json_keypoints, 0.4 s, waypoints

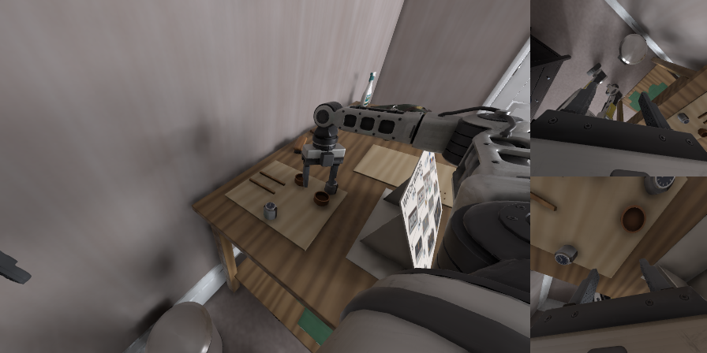R 384 -459 935, -12 8 -99, -52 -85 0, 72. L 345 164 1086, 0 0 -100, 64 -76 0, 75. Base. Head -36 38. Camera 110 -51 1318, 64 -46 -61, -59 -81 0
{"right": {"points": [398.3, -468.1, 1054.0, 407.5, -419.7, 935.3, 359.6, -498.4, 935.2]}, "left": {"points": [344.3, 163.3, 1205.8, 375.4, 127.1, 1085.9, 314.0, 199.9, 1085.8]}, "base": [0.0, 0.0, 0.000], "head": [-0.628, 0.662]}

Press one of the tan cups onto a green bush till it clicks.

{"right": {"points": [410.1, -535.4, 994.7, 415.1, -484.7, 876.7, 369.6, -564.8, 876.3]}, "left": {"points": [344.4, 163.3, 1205.8, 375.5, 127.2, 1085.8, 314.1, 199.9, 1085.8]}, "base": [-0.2, 0.0, 0.000], "head": [-0.626, 0.662]}
